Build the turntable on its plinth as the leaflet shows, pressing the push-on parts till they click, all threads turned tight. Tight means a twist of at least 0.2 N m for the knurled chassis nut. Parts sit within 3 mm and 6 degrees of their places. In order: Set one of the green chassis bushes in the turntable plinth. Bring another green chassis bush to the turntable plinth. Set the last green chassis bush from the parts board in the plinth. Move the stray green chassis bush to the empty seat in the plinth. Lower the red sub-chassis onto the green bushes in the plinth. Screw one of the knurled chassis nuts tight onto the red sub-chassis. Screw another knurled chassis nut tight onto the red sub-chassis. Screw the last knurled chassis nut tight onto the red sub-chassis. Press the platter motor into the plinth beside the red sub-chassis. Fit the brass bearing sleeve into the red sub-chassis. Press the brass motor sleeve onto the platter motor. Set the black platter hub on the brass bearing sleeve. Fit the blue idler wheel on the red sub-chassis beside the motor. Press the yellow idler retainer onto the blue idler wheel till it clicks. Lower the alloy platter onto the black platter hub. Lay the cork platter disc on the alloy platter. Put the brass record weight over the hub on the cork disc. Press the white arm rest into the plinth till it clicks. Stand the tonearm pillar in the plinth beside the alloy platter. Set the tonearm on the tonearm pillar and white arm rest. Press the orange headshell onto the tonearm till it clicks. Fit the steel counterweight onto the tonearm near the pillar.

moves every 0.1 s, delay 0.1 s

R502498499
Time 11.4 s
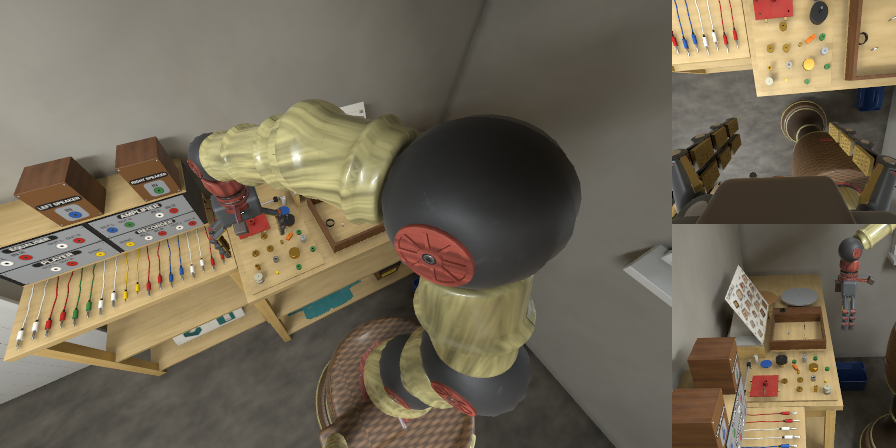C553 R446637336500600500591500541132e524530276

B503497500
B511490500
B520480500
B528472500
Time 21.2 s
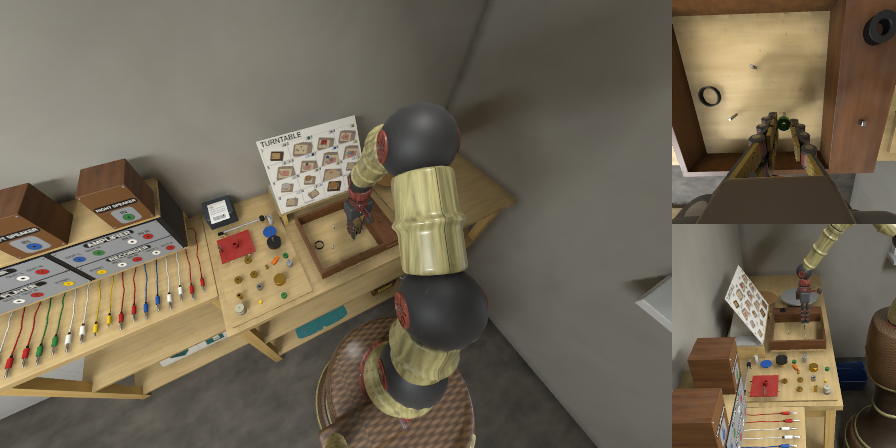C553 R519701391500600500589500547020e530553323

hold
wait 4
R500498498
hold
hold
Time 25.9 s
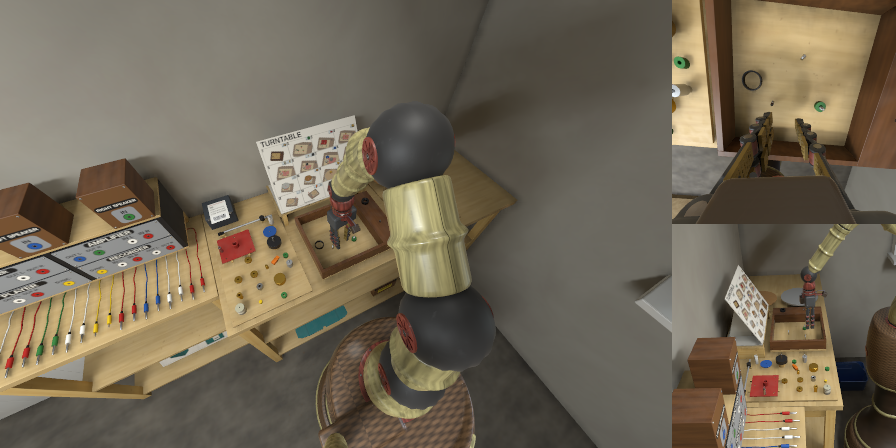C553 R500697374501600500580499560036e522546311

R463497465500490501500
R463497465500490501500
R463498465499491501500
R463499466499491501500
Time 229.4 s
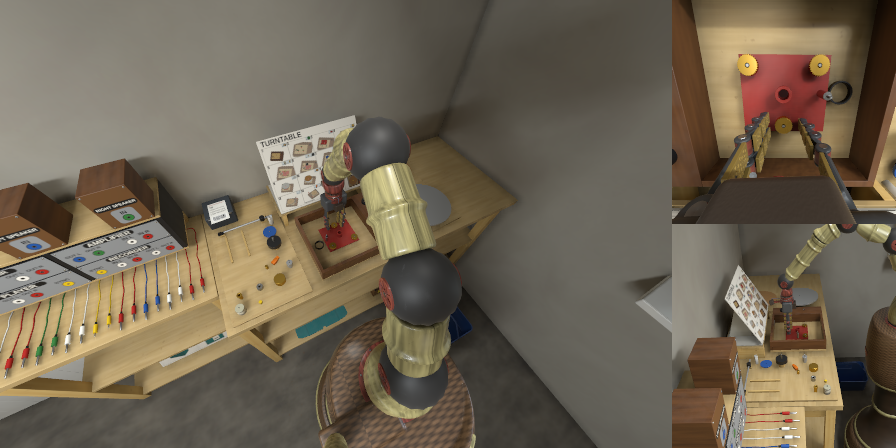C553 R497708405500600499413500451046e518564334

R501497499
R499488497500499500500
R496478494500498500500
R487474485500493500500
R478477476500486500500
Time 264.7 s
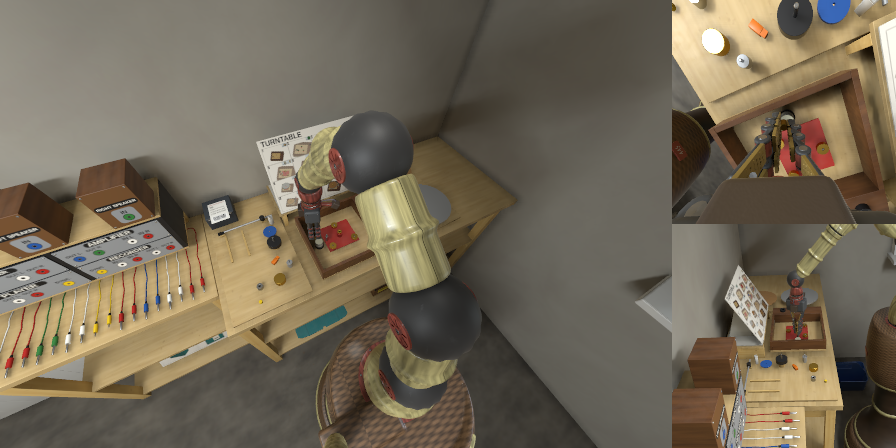C553 R481694383499600499488501599009e514552316

R505508502
R501505500
R500502499
R501501499
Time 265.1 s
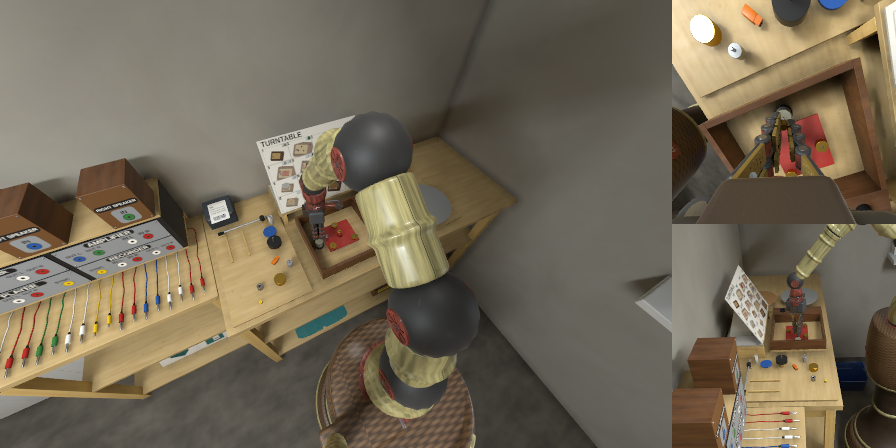C553 R482697384500600499488501599009e514553318

hold
hold
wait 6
R501503499
R501507499
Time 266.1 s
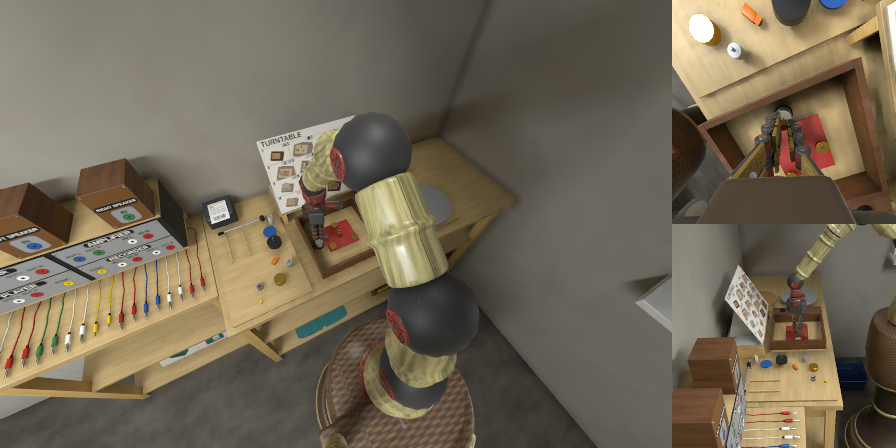C553 R482698384500600500488500599009e513554319

R501508499
R501505499
R501504499
R502503499
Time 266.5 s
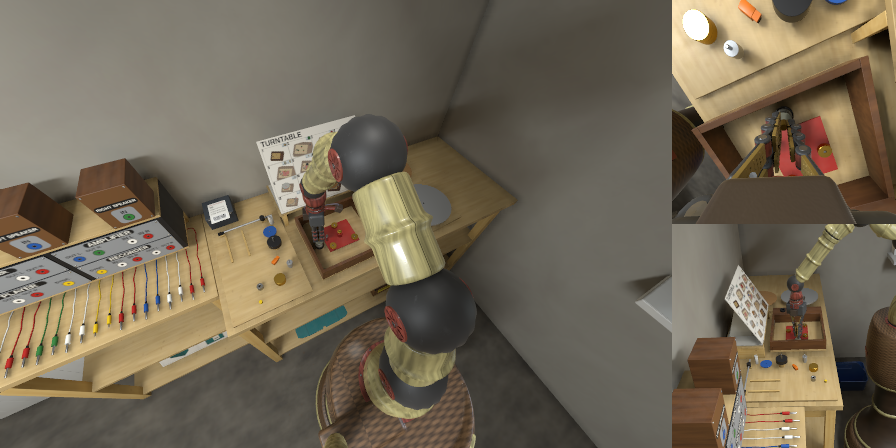C553 R482701384500600499488501599009e513555320

hold
hold
hold
R501498499
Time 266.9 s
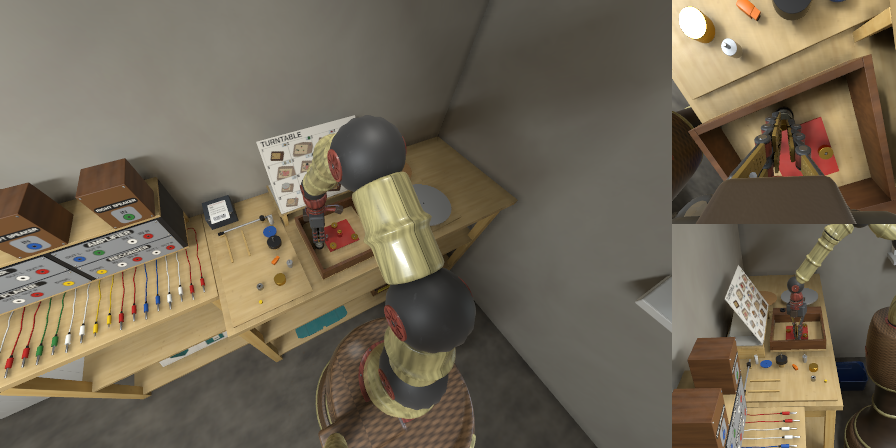C553 R482703384500600500488500599009e513556320

hold
R501500499
R501502500
R501505500
R501508499
R501512499
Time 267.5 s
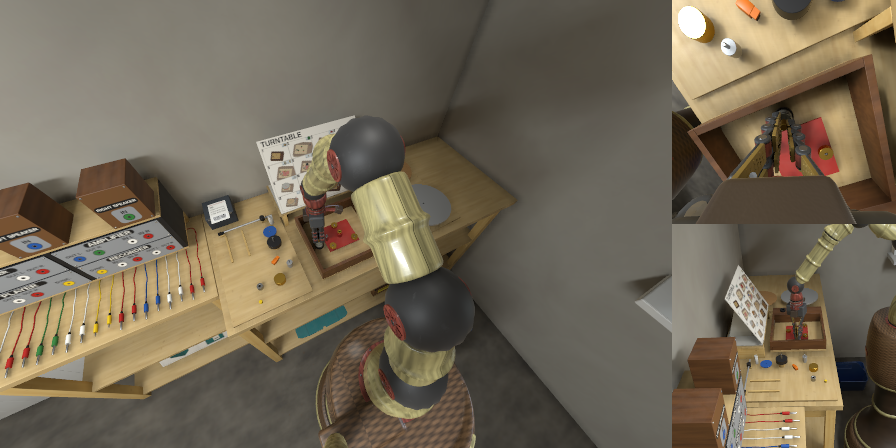C553 R482703385500600500488500599009e512556322

R501515499
hold
R501515499
hold
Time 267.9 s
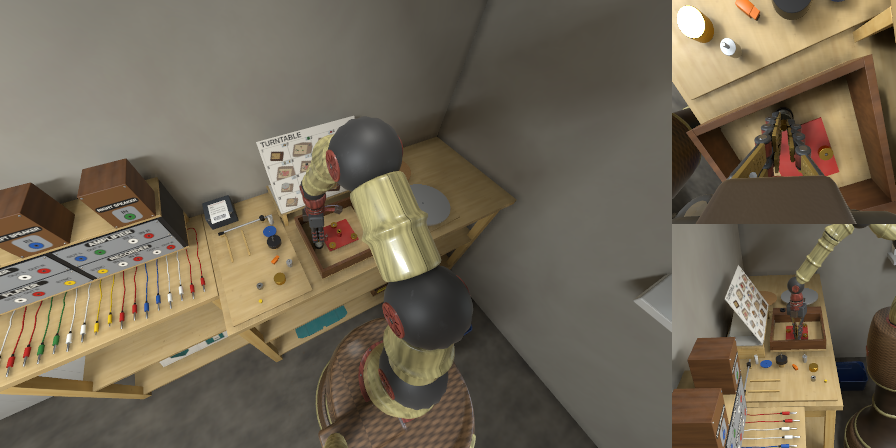C553 R481703386500600500488500599008e511557324

hold
hold
R501508499
R501502499
R501499499
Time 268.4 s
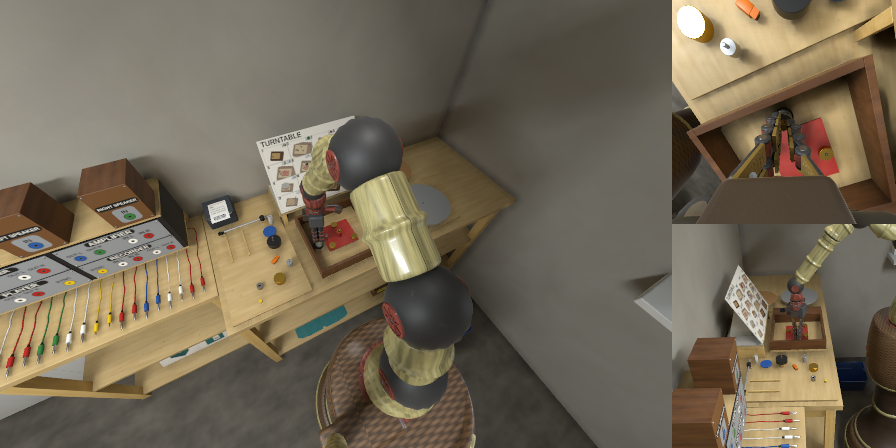C553 R482703385500600499488501599008e512557322

R501497499
hold
hold
hold
hold
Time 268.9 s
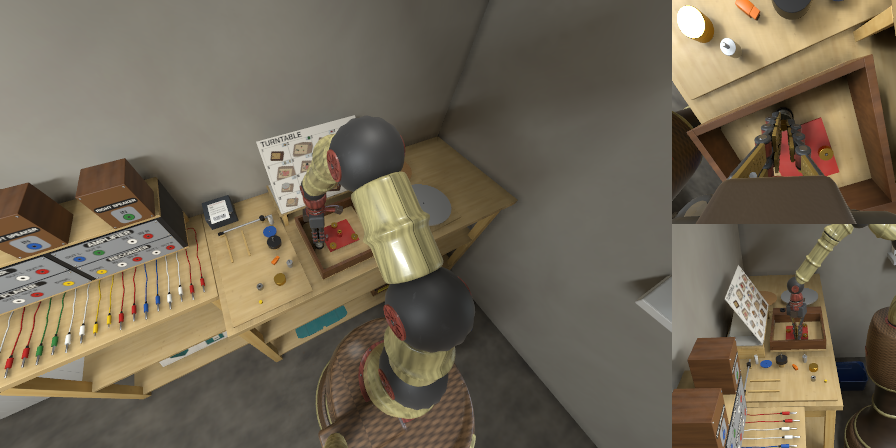C553 R482703384500600500488500599008e512556321

hold
R501498499
R501499499
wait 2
R501499499500500500511
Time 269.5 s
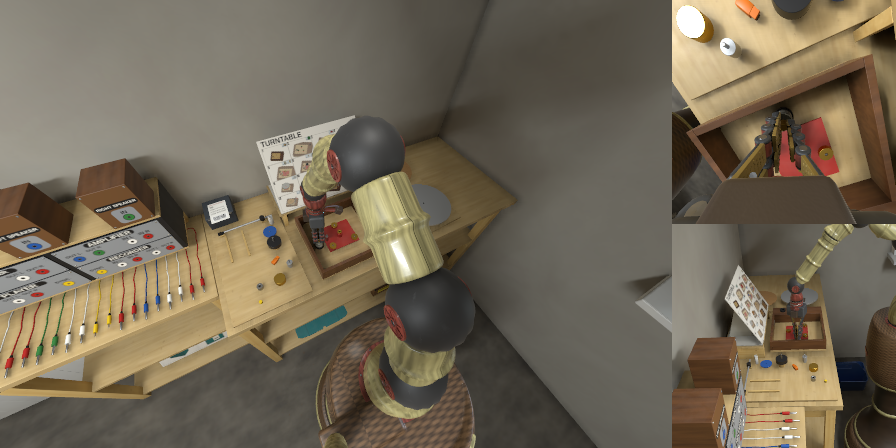C553 R482703384500600500488500599008e512556321

hold
hold
hold
hold
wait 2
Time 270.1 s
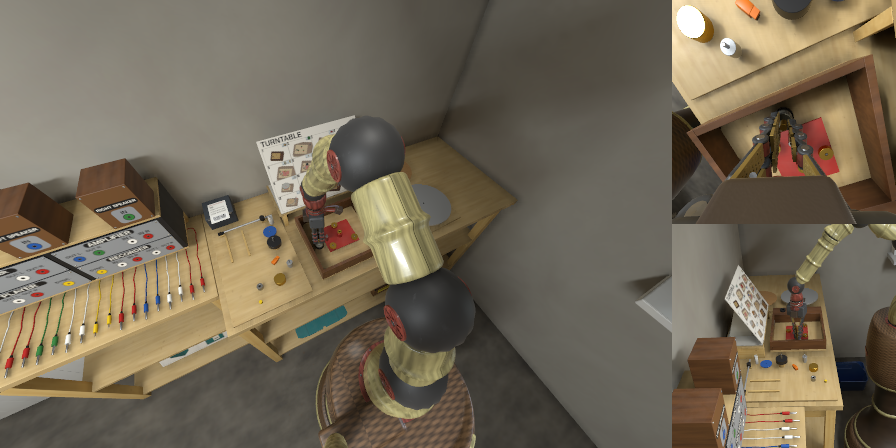C553 R482703384500600500488500599020e512556321

hold
R502495500
R502489500
R501485500
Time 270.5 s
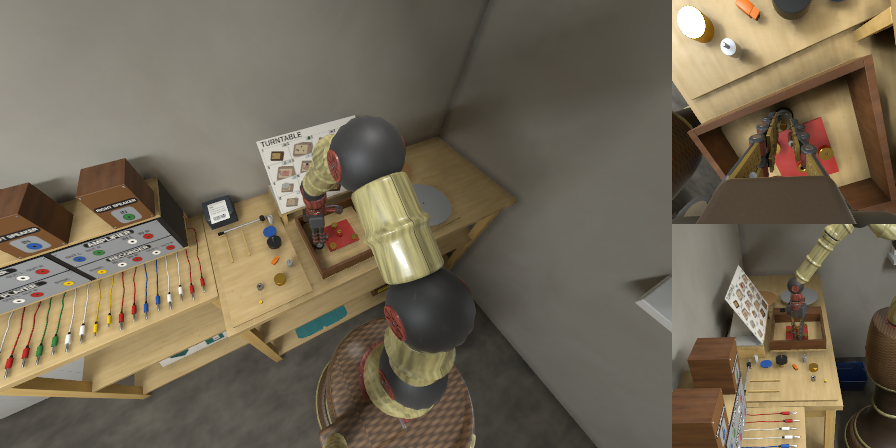C553 R482702384500600500488500599020e513555320

R501484499
R501488499
hold
hold
